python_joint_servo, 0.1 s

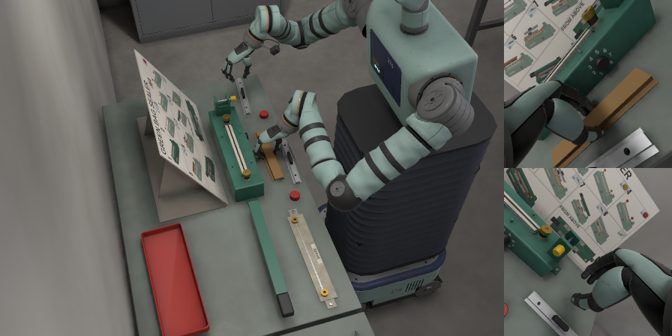R joints 28 40 -2 134 85 -136 86, 449 -261 131, 0 0 -100, 100 -1 0, 27, tips 13 21 104, 18 59 105, 3 61 105. L joints 59 18 -67 109 60 -127 130, 422 -37 13, 0 0 -100, -100 0 0, 27, tips 13 -20 104, 18 -58 105, 4 -60 105. Torso joints 215. Base. Camera 743 1011 1245, -16 -62 -76, -96 28 -3
right.servo_j([0.494, 0.695, -0.041, 2.333, 1.476, -2.375, 1.500])
right.gripper.move(0.027)
right.move_thumb(0.013, 0.021, 0.104)
right.move_index(0.018, 0.059, 0.105)
right.move_middle(0.003, 0.061, 0.105)
left.servo_j([1.021, 0.311, -1.161, 1.905, 1.055, -2.222, 2.262])
left.gripper.move(0.027)
left.move_thumb(0.013, -0.020, 0.104)
left.move_index(0.018, -0.058, 0.105)
left.move_middle(0.004, -0.060, 0.105)
torso.move(0.215)
base.move(0.000, 0.000, 0.000)

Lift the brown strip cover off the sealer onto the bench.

right.gripper.move(0.025)
right.move_thumb(0.013, 0.020, 0.104)
right.move_middle(0.003, 0.059, 0.105)
left.servo_j([1.027, 0.307, -1.134, 1.924, 1.097, -2.272, 2.277])
left.gripper.move(0.031)
left.move_thumb(0.013, -0.017, 0.104)
left.move_index(0.018, -0.061, 0.105)
left.move_middle(0.003, -0.061, 0.105)
